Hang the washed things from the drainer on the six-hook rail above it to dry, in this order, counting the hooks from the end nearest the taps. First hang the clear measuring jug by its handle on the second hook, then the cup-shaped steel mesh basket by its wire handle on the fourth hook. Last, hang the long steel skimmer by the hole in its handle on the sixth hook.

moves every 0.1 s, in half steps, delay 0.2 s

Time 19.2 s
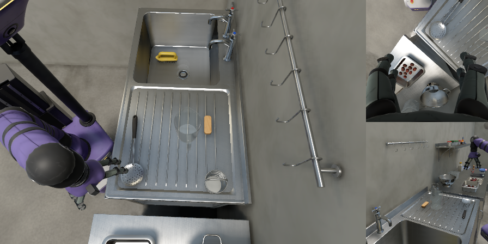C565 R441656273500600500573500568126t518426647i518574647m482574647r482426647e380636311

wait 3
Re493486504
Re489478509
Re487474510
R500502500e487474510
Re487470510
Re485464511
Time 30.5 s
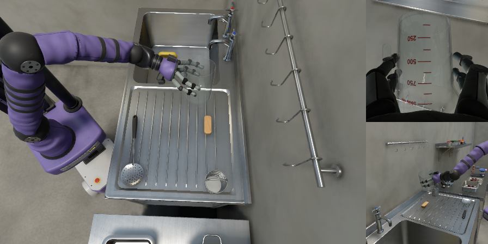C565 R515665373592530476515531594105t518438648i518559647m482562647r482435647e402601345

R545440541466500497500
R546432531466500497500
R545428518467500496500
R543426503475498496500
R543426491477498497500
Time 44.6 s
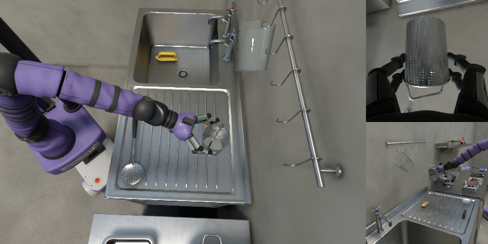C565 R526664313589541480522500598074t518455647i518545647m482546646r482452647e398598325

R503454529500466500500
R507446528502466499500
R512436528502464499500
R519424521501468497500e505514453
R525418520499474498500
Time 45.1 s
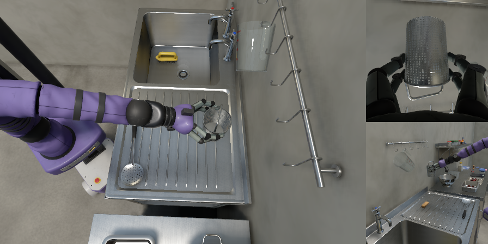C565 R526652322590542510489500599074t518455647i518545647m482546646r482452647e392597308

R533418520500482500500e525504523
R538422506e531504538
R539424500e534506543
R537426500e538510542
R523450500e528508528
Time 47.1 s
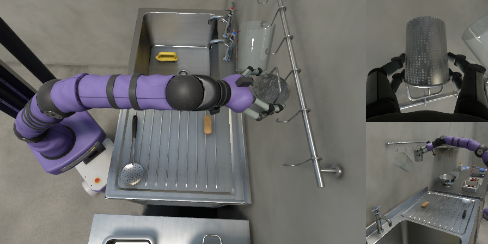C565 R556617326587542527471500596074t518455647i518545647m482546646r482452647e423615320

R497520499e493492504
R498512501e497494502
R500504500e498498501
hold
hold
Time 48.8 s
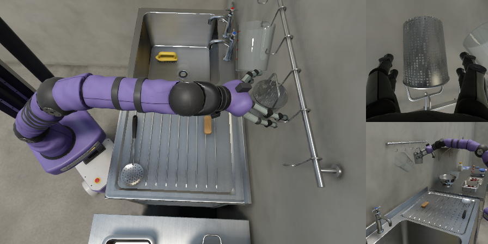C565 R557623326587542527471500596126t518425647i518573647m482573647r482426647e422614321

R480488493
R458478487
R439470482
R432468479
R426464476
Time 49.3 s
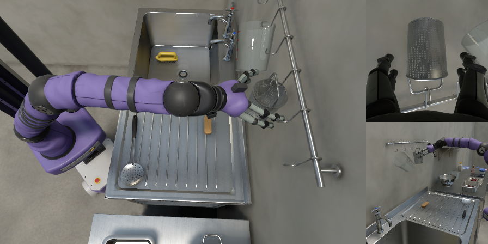C565 R552620325587542527471500596126t518426647i518574647m482574647r482426646e417610320

R423462475
R450474485
R484492496
hold
hold
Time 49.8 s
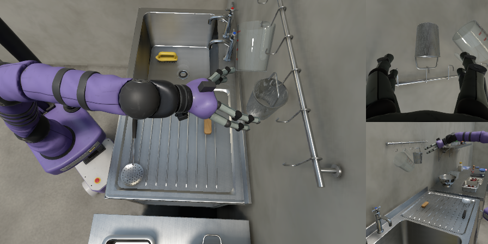C565 R534611319587541527471500596126t518426647i518574647m482574647r482426646e399598320

hold
hold
hold
hold
hold
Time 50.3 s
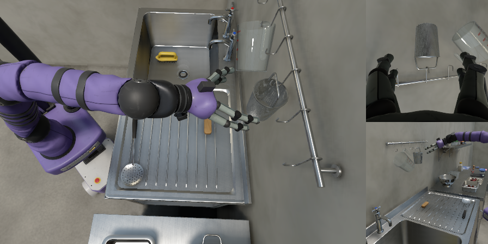C565 R534612319587542527471500596126t518426647i518574647m482574647r482426646e399599320

hold
hold
hold
hold
hold
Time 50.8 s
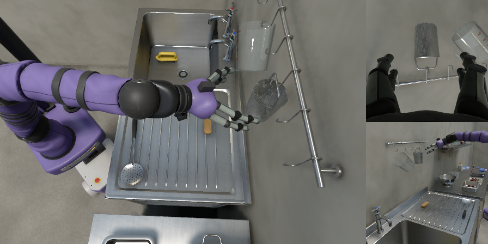C565 R534612319587542527471500596126t518426647i518574647m482574647r482426646e399599320

hold
hold
hold
hold
R473530506494490513500t500501500i500499500m500499500r500502500
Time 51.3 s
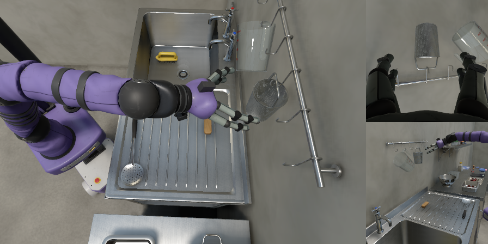C565 R534612319587542527471500596126t518426647i518574647m482574647r482426646e399599320

R446560511488482523500t500507500i500494500m500493500r500507500
R437568511486480527500t500512500i500489500m500488500r500512500
R437568516487478529500t500511500i500489500m500489500r500512500
R440570516487478529500t500509500i500490499m500490499r500512500
R441568514486478527500t500506500i500490500m500489500r500512500
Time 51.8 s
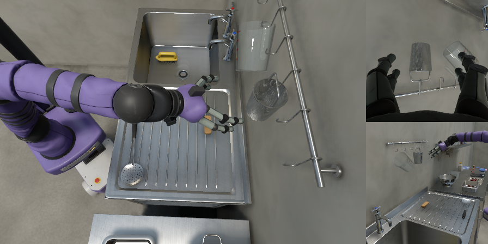C565 R524623321577556532460502592118t518433647i518567647m482567647r482433647e396597320

R439568515484478528500t500505500i500490500m500489500r500512500
R441570514483476526500t500505500i500489500m500488500r500512500
R444568514484476523500t500507500i500489499m500489498r500512495
R444566514483474522500t500508500i500489495m500489493r500512490
R444564514482474520500t500508500i500488489m500488487r500513485
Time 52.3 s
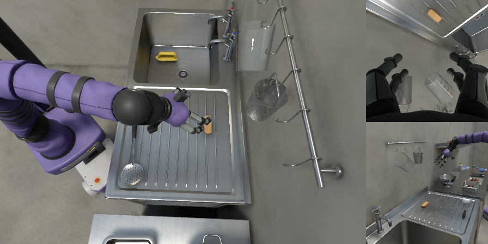C565 R507643326552577536441502581091t518445647i518551647m482550647r482451647e393596321

R445562513482474520500t500508497i500487485m500488486r500511488
R445562513481472518500t500509493i500489488m500489490r500510493
R444566514480472517500t500509491i500490494m500490496r500503498
R440568516480472514500t500510488i500497499m500497499r500505500
R440570516482470513500t500511490i500495500m500496500
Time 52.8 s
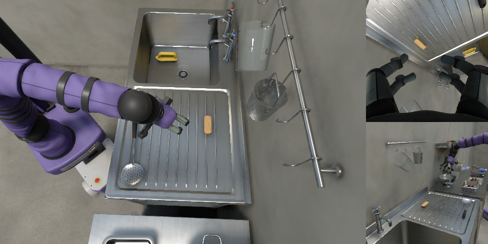C565 R490662329527591531422502563057t518458644i518531632m482531632r482471631e392595323

R438572517482468513500t500509494e493496525
R438574517481468511500t500507498e490496543
R434574518483468507500t500499502i500498499m500498499r500502499e488496546
R431576517484468505500t500498502i500492497m500492497r500508497e484496544
R431578517486470504500t500503499i500500499m500499500r500500499e484498537
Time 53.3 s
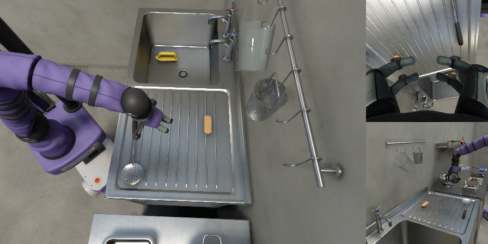C565 R473682334509598519407501537036t518473631i518524631m482525631r482476631e389594329

R432578519489472504500i500501501m500501501r500498501e488500528
R431580517493474504500e493500516
R430580515497476502500i500502501r500498501e496500509
R430578515498478501500m500501500
R436572517500480500500
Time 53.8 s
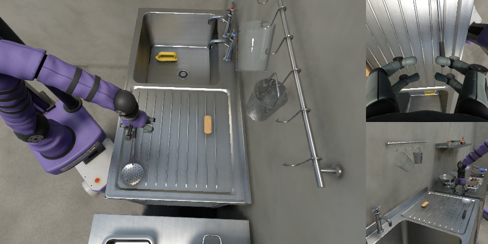C565 R453705338501600509400500509031t518476631i518523631m482523631r482476630e386593338

R459544510500488500500
hold
hold
hold
hold
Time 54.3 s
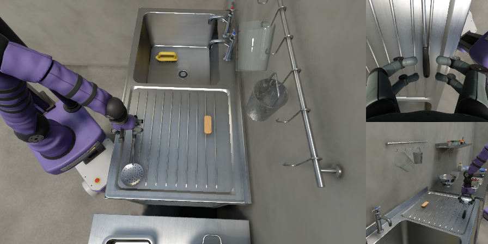C565 R440719341500600509400500495032t518476631i518524631m482524631r482476631e386594339

R500500500
hold
R500502500
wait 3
R504520475t500501499i500498499m500498499r500502499
R506542450t500505498i500493497m500493497r500507497
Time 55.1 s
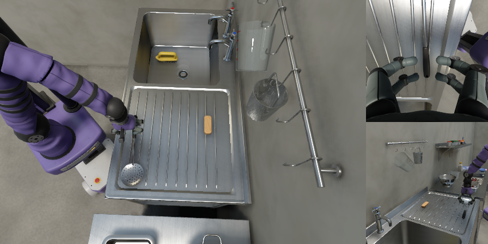C565 R440720341499600509400500495032t518476631i518524631m482524631r482476631e387594339

R508550442t500501499i500498499m500498499r500502499e555522503
R507550445t500505499i500493498m500493498r500507498e557524499
R504548456t500500501i500501502m500501502r500499502
R503546466499498498500t500501500i500497500m500497500r500503500
R501538481t500499501i500503502m500503502r500497502
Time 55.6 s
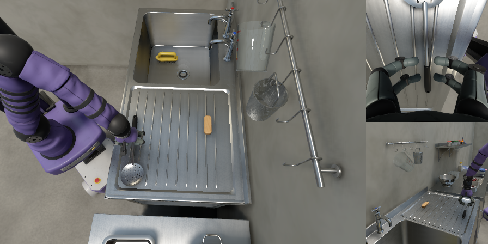C565 R442730330499600509400500495025t518479629i518520629m482519629r482480629e398599339

R499530494500500500500t500499501
R500516500
hold
hold
hold
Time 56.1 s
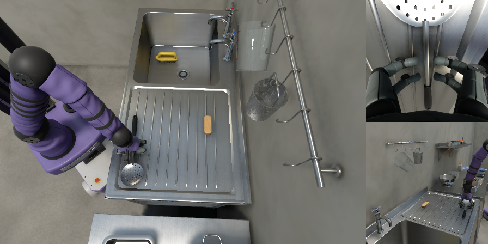C565 R442740325499600509400500494025t518479631i518520631m482520631r482479631e408603336

hold
Rt500506500i500495500m500495500r500505500
hold
Ri500495500m500495500r500505500
Rt500503500i500495500m500495500r500505500
Rt500502500i500495500m500495500r500505500
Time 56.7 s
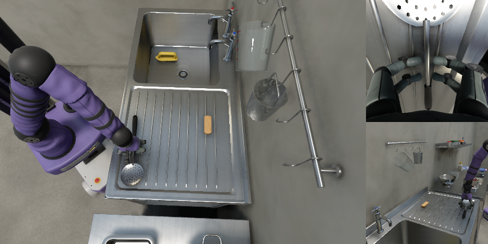C565 R442740325500600509400500494017t518484631i518517631m482517631r482483631e408603336

Rt500503500i500495500m500495500r500505500
Rt500503500i500495500m500495500r500505500
Rt500504500i500494500m500495500r500505500
Rt500504500i500497500m500495500r500505500
Rt500501499i500497498m500497498r500504498
